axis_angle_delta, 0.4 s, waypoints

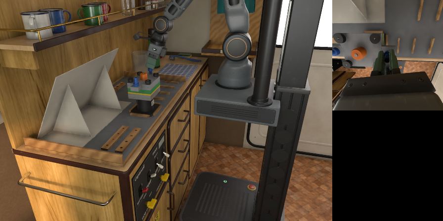R 427 53 1002, 33 8 -94, 23 -97 0, 12. Base. Camera -80 1121 1341, 34 -83 -44, -93 -37 -2

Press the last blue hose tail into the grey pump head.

position: -0.1 0.0 -1.0; rotation: 0.28 -0.96 0.03 0.5; gripper: 0.8
base: 0.0 0.0 0.0
